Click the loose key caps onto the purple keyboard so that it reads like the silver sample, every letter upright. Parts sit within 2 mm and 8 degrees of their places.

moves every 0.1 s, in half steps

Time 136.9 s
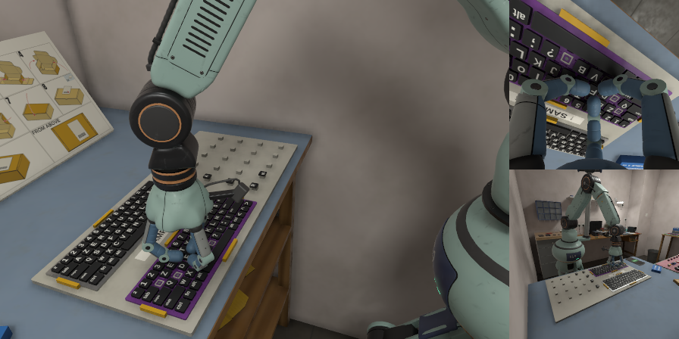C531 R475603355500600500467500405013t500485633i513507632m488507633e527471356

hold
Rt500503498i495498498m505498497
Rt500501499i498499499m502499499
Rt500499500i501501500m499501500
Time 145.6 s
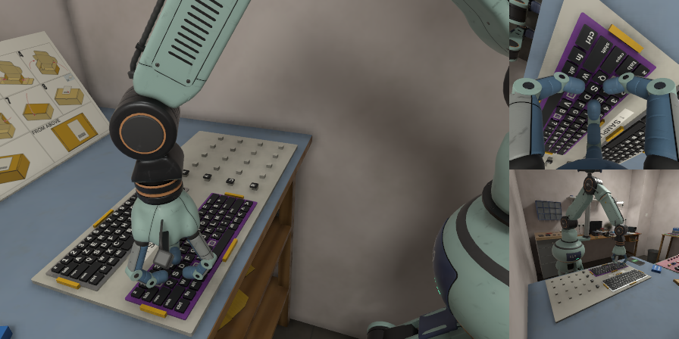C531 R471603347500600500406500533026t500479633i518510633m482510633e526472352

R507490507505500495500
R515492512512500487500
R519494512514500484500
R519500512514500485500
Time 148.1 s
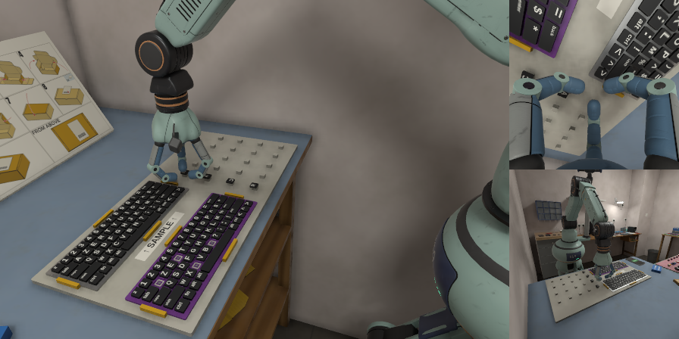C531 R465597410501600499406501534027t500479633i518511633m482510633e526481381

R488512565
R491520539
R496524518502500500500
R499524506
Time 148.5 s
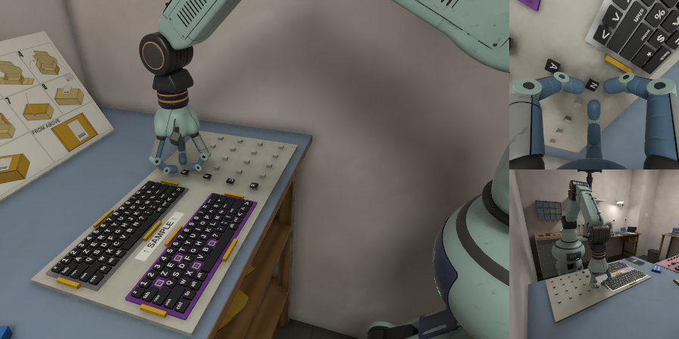C531 R463601420500600499406500535027t500479633i518511633m482510633e524487387

R500514500
hold
hold
hold
R500502498t500505500i495497499m505498500
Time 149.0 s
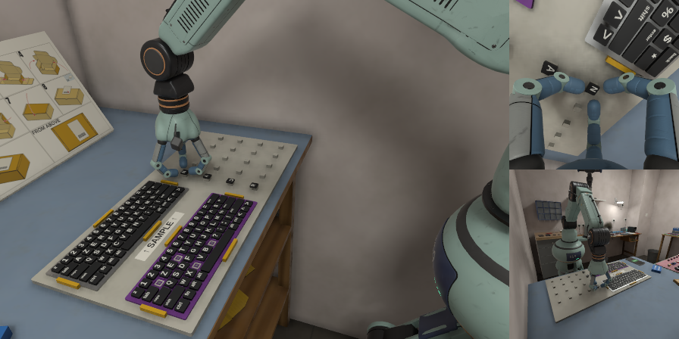C531 R463603420500600500406500535026t500479633i518511633m482510633e524488387

hold
R502500498t500505500i495497500m505497500
Rt500504500i496497500m505497500
R500500500t500504500i496497500m504497500
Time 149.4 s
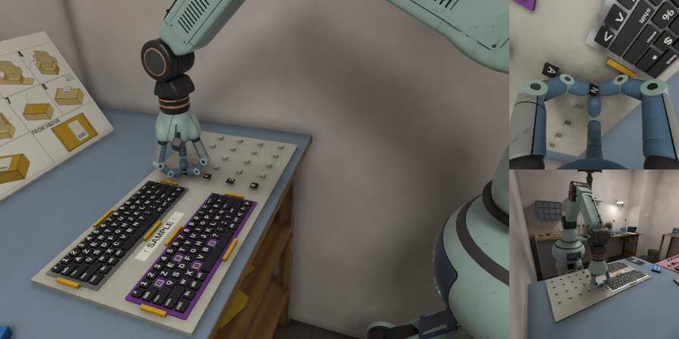C531 R463603420500600500406500535013t500485633i513507633m488507633e524487387

Rt500504500i495497500m505497500
Rt500501499i497499498m503498498
R500500500t500503496i495498495m505497495
R500492500t500503496
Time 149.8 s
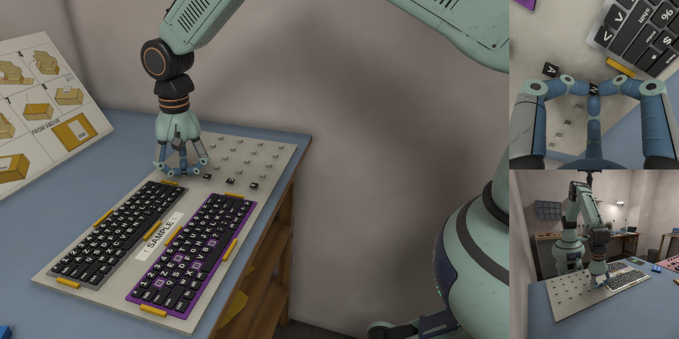C531 R463603420500600500406500535013t500485633i512507633m488507633e524487386

R500480496i495497496
R506482483i494497496m506497496
R512488463
R524496432
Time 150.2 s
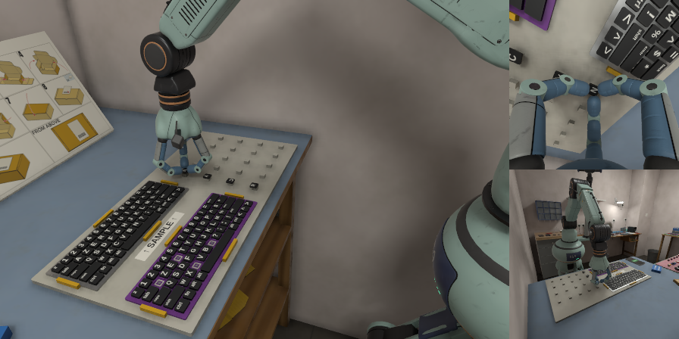C531 R465599414500600500406500535013t500485632i512507632m488507633e525483384

R533498403500498500500
R539500388
R542500382
R542500382
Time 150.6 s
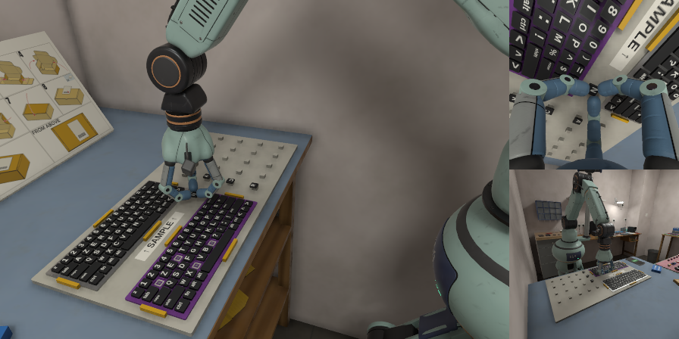C531 R474599389499600501406499534013t500485632i512507632m488507633e529473373

R542498382498498498500
R536498395
R533500409498498500500
R524506436
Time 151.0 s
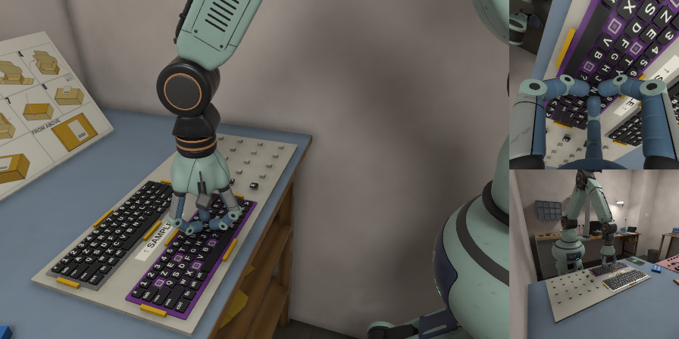C531 R481599368500600500406499533013t500485632i512507632m488507633e532467363

R515510461
R506518483
R500520496
R500514500
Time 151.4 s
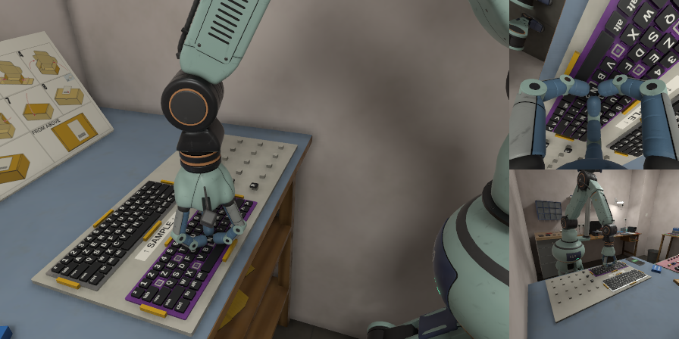C531 R483603364500600500406500533013t500485632i512507632m488507633e531468361

hold
hold
hold
Rt500502499i497498498m503499498
Rt500501500i499500500m500499500
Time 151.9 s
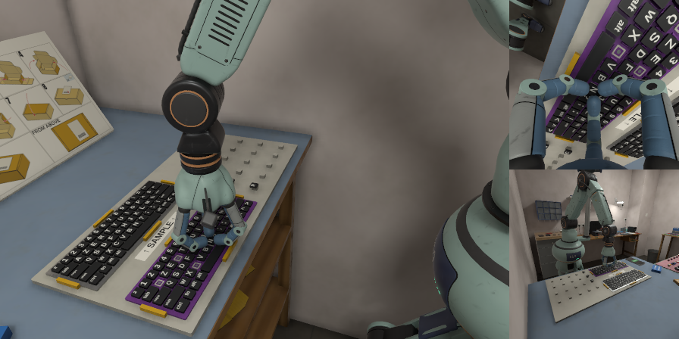C531 R483603364500600500406500533013t500484633i513507632m488506632e531468361

Rt500498500i502501500m498501500
Rt500495500i504502500m496502500
Rt500494500i506504500m494504500
Rt500497500
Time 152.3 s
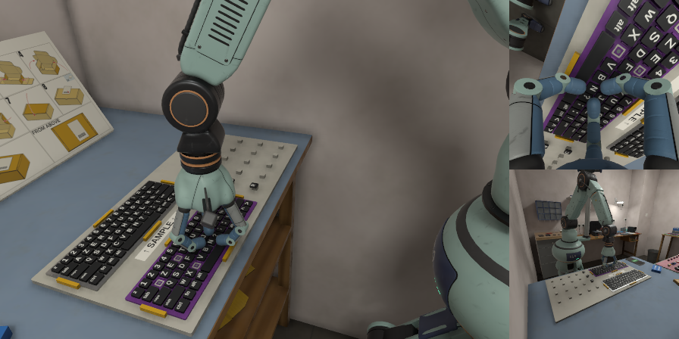C531 R483603364500600500406500533023t500479633i517509632m484509632e531468361

Rt500499500
Ri501501500
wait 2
R500496500
R500490502502500498500
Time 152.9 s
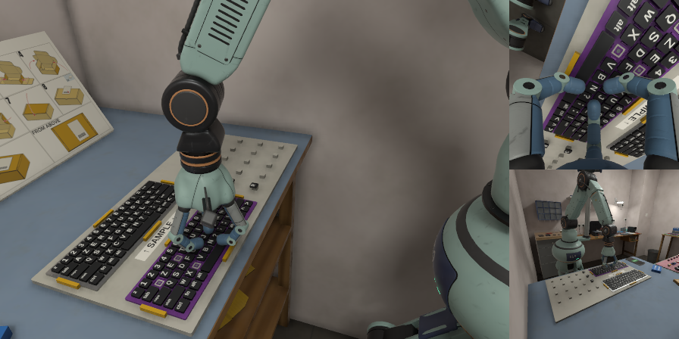C531 R483602364500600500406500533026t500479633i518511633m482510633e531468361

R507490505507500493500
R517492510510500487500
R521494512514500485500
R519498512514500485500
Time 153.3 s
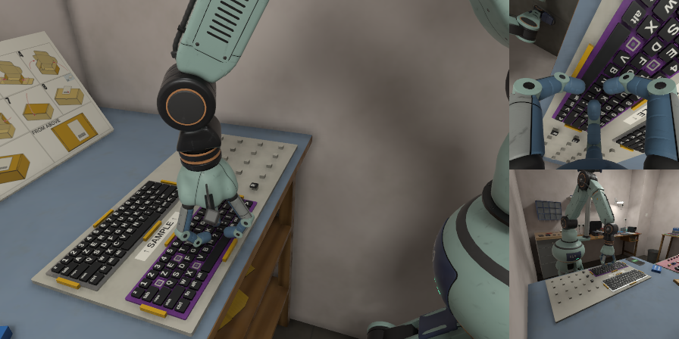C531 R486601367509599508406506533026t500479633i518511633m482510633e531467360

R511514507509500491500
R504528502
R500522500
hold
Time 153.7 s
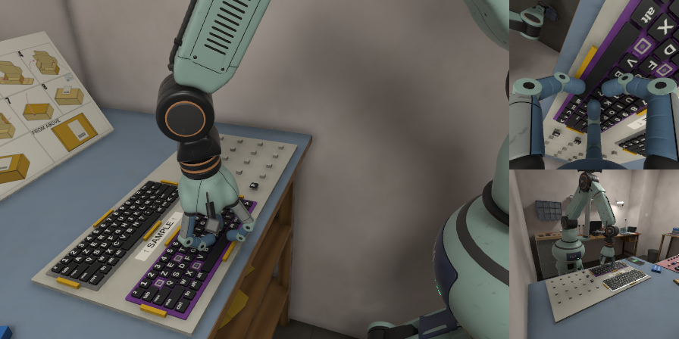C531 R487603367511599510406507533025t500479632i517509629m482510632e529470359

R504512502500500498500i502502504
Ri502502505
R504508502i502502506
R504492502i503502506
R503476506i503503506
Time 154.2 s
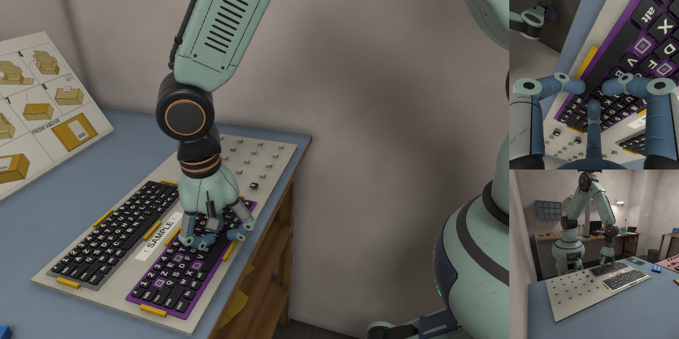C531 R487602367511599510406507533026t500479633i518510632m482510632e530469359

R497470522498500504500i503502504
R491474541493500507500i500500499
R481484578491502509500
R473496610491502511500i498499497
